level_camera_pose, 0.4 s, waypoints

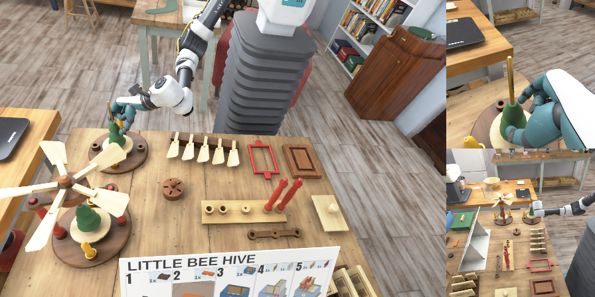R -253 589 573, -38 82 -43, -77 -2 64, 25, tips 15 19 124, 15 74 125, 6 44 73, -10 41 63, -22 39 57. Base. Camera 714, 12 74 66, 99 -17 0
R437647393462582457423498564025t500500500i500500500m500500500r500500500l500500500 B500500500

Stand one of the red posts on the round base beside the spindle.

R445638397469584455416498555025m500500501r500500502l501500502
